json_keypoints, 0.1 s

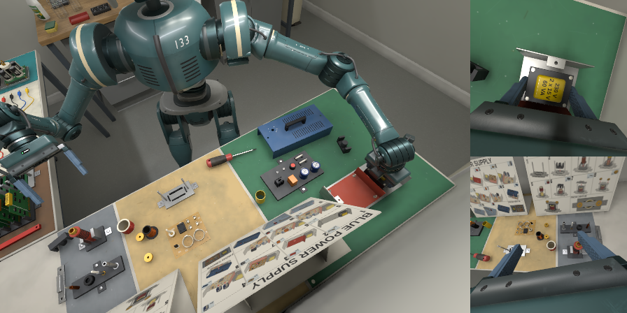R 433 -295 258, 63 43 -64, 57 -82 1, 110. L 432 627 40, -13 31 -94, 92 40 0, 78. Base. Camera 720 176 747, -52 -3 -85, 10 99 -9
{"right": {"points": [356.9, -347.3, 335.2, 395.5, -242.0, 257.4, 469.9, -348.6, 258.6]}, "left": {"points": [447.9, 589.8, 153.3, 476.8, 646.5, 40.4, 387.2, 607.2, 40.2]}, "base": [0.0, 0.0, 0.000]}

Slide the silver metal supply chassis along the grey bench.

{"right": {"points": [356.3, -346.1, 335.7, 395.0, -240.9, 257.9, 469.4, -347.5, 259.3]}, "left": {"points": [428.3, 614.4, 154.2, 452.4, 669.4, 41.4, 372.0, 634.1, 41.1]}}
